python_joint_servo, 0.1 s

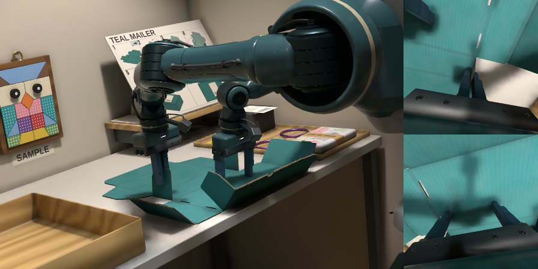R joints 75 21 -94 85 71 -78 68, 494 -61 796, 10 0 -99, 3 100 0, 92. L joints 89 9 -113 51 105 -71 38, 591 91 830, 1 0 -100, 3 100 0, 7. Torso joints 362. Base. Camera -504 1079 1273, 67 -70 -23, -74 -67 -12
right.servo_j([1.309, 0.365, -1.636, 1.482, 1.245, -1.355, 1.192])
right.gripper.move(0.092)
left.servo_j([1.562, 0.160, -1.979, 0.895, 1.827, -1.240, 0.666])
left.gripper.move(0.007)
torso.move(0.362)
base.move(0.000, 0.000, 0.000)

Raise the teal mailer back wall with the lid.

right.servo_j([1.282, 0.364, -1.650, 1.462, 1.233, -1.321, 1.175])
left.servo_j([1.555, 0.150, -1.975, 0.871, 1.831, -1.245, 0.653])
left.gripper.move(0.006)
torso.move(0.360)
